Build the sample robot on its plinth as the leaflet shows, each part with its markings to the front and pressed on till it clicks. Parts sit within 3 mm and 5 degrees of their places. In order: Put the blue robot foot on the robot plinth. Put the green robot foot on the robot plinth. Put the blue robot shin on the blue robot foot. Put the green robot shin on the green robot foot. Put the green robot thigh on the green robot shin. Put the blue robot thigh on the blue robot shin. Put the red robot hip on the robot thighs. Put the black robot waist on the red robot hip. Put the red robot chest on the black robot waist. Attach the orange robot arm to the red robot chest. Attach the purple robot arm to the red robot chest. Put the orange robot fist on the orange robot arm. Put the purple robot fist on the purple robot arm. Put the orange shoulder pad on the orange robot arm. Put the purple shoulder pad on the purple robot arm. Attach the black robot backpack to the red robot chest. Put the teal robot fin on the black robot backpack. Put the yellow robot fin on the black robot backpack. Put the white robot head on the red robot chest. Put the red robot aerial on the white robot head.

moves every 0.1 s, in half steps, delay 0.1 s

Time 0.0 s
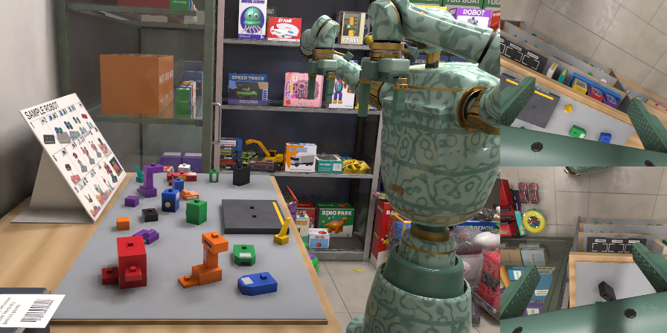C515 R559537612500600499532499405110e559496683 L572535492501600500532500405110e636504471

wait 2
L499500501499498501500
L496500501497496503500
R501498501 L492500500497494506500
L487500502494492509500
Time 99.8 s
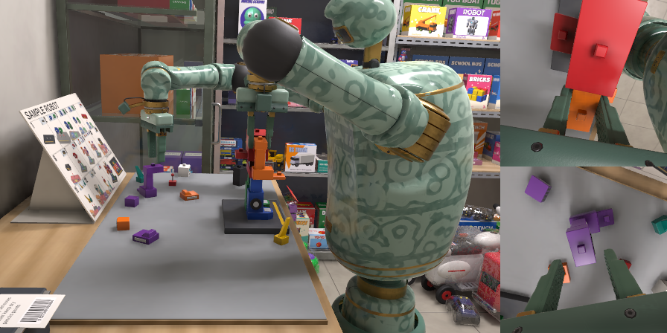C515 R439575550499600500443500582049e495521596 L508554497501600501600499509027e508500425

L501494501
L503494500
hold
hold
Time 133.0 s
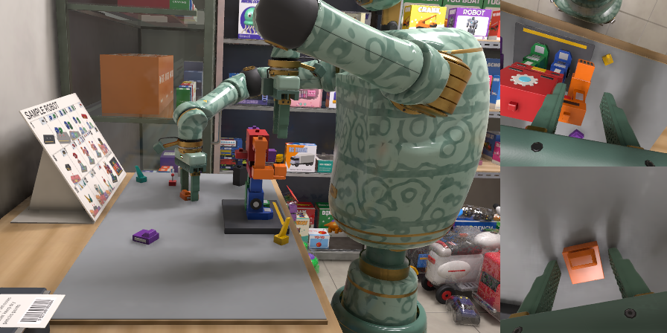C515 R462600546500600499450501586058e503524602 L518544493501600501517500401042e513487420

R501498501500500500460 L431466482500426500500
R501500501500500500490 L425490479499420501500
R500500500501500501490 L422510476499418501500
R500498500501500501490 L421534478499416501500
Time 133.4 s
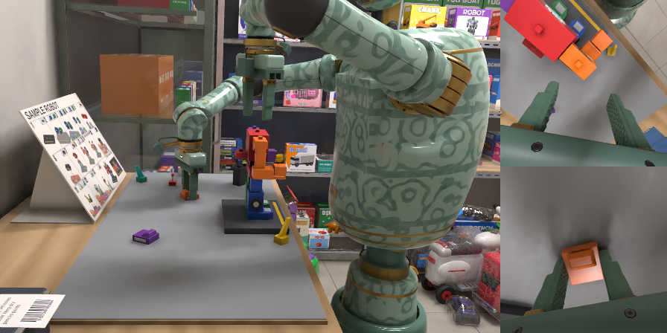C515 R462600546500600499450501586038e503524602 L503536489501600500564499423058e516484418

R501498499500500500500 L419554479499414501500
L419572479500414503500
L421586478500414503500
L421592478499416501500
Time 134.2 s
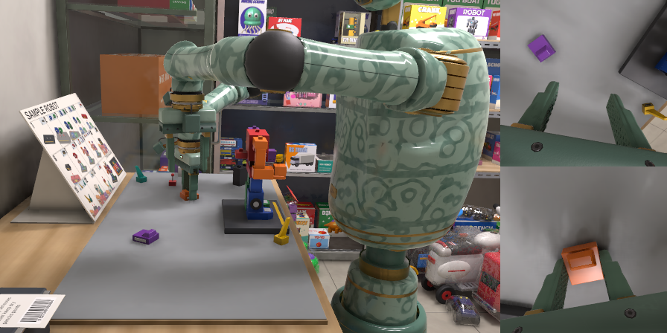C515 R462600546499600499450500586038e503524602 L468567479502600500590498543058e509506421

L428592482499424504500
L442584485497436503500
L457570489500454503500
L475550495500472503500
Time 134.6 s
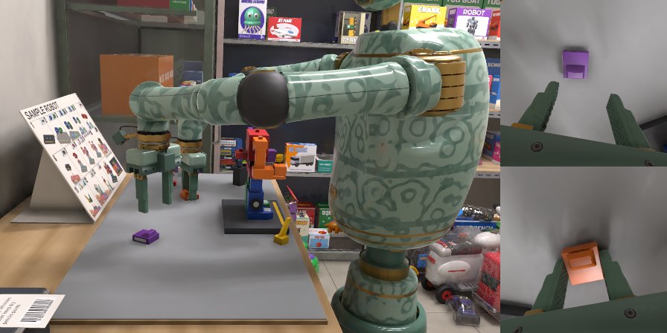C515 R462600546499600499450500586038e503524602 L452587475502600500553499585058e506520429

L490530499
L497514500500498503500
hold
L501500501
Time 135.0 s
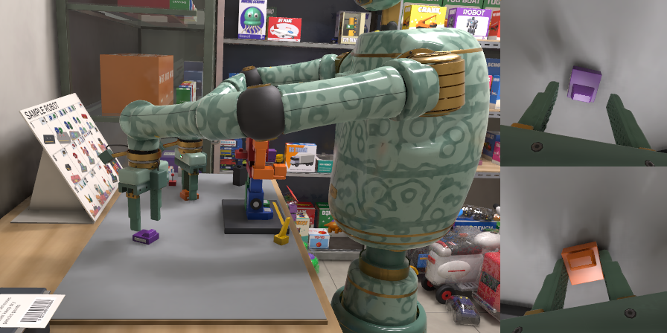C515 R462600546499600499450500586038e503524602 L449595474501600500541499591058e506525433

hold
hold
hold
R500488500
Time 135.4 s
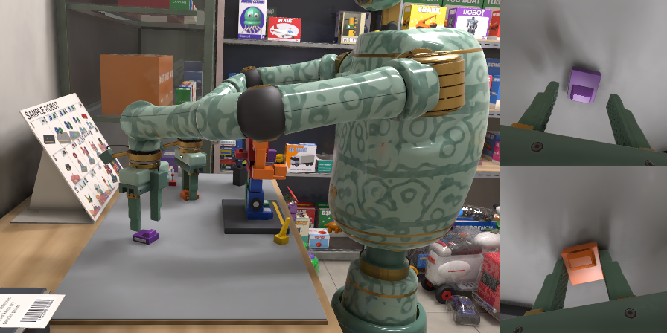C515 R462600546499600499450500586038e503524602 L449595474501600500541499591058e506525433

R500474500
R503452497
R507430493500496500500
R517412483501488499500
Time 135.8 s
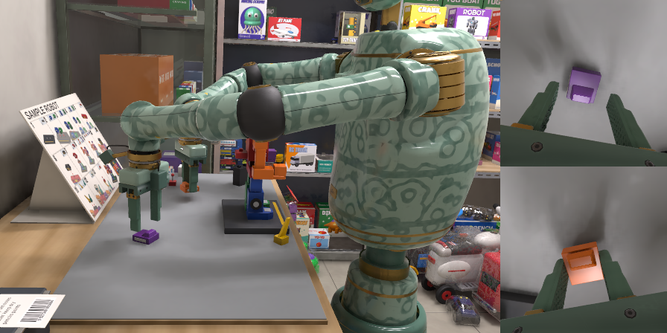C515 R462593546499600499449500586038e503521603 L449595474501600500541499591058e506525433

R529402470501480499500
R545398452500470500500
R556396437499460499500
R562398432500456497500
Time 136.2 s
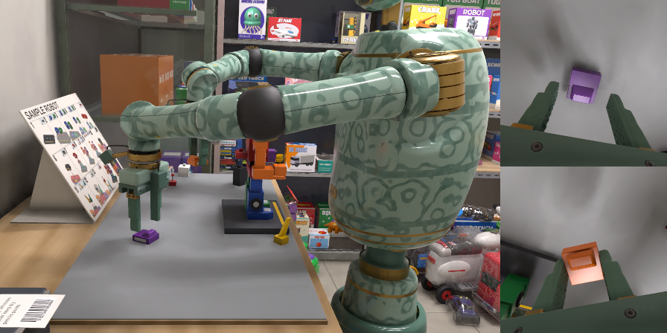C515 R470571537499600499434500575038e503509603 L449595474501600500541499591058e506525433

R563400430501456499500
R566398427501454499500
R566402427500454497500
R566416427500454497500
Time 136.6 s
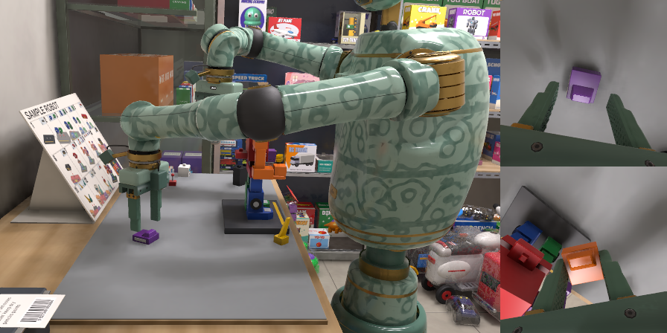C515 R484549522499600500413499548038e501495594 L449595474501600500541499591058e506525433

R566436427499454499500
R563460427499454499500
R563482430500456500500
R558498436500460500500
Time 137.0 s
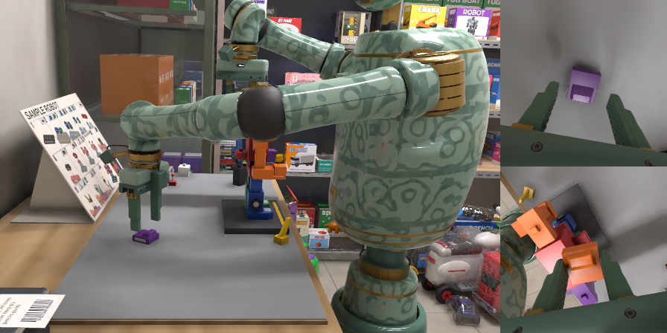C515 R498537507500600500401500515038e501485581 L449595474501600500541499591058e506525433

R549512447499466499500
R535522462499476499500
R520526477499486499500
R510520490
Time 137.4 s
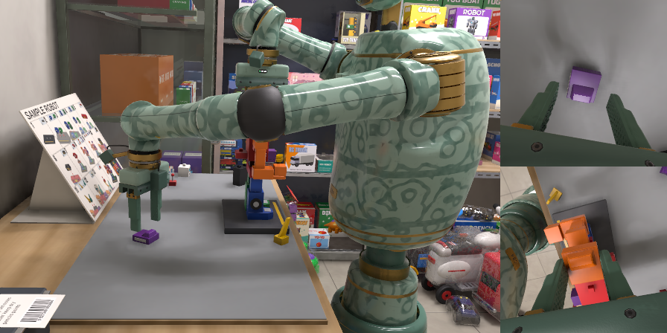C515 R508540496500600500400500493038e501485569 L449595474501600500541499591058e506525433

R504512499
R501506501
hold
hold
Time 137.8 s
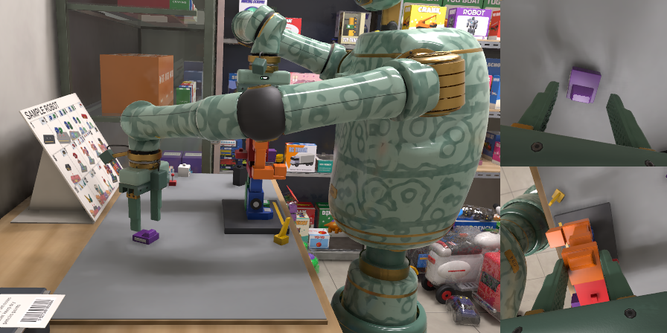C515 R508543496500600500400500491038e500487567 L449595474501600500541499591058e506525433

hold
R501504499
R501510499
R501510501
R501508501
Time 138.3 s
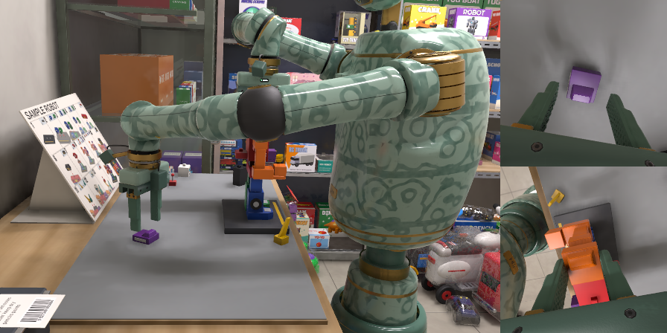C515 R508545496500600500400500491038e500488567 L449595474501600500541499591058e506525433

R500506500
R501506499
hold
hold
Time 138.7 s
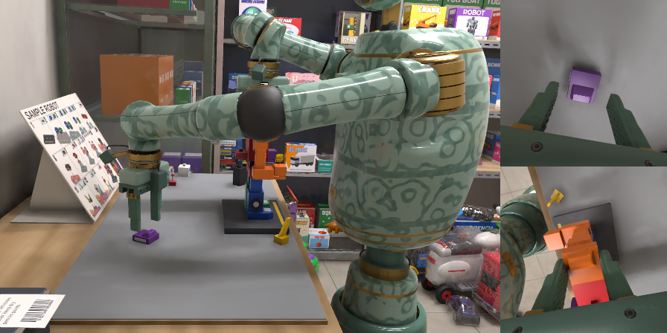C515 R508546496500600500400500491038e500489567 L449595474501600500541499591058e506525433

hold
R501506501
R500512500
R500508500
hold
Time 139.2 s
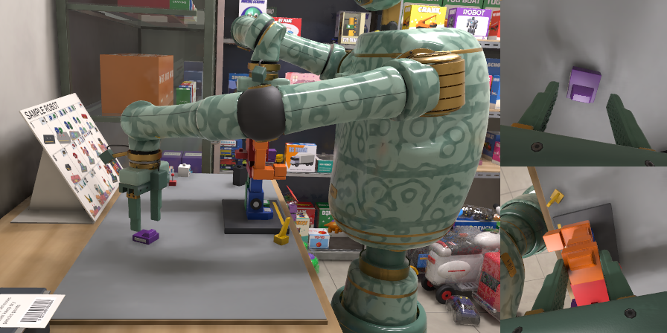C515 R508547496500600500400500491038e499489567 L449595474501600500541499591058e506525433

R501500501499500501500 L500500500
R501494501
R500492500
hold
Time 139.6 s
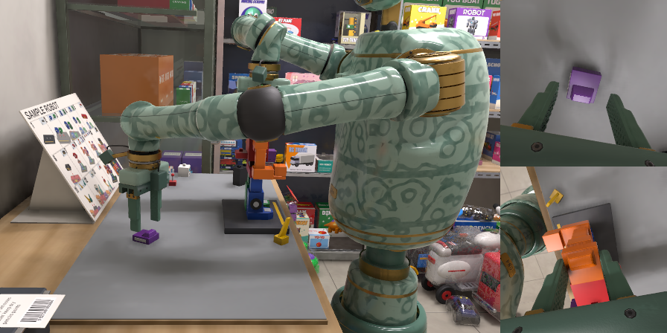C515 R508547496500600499400500491038e499489567 L449595474501600500541499591058e506525433

hold
R503494500501500501514
hold
hold
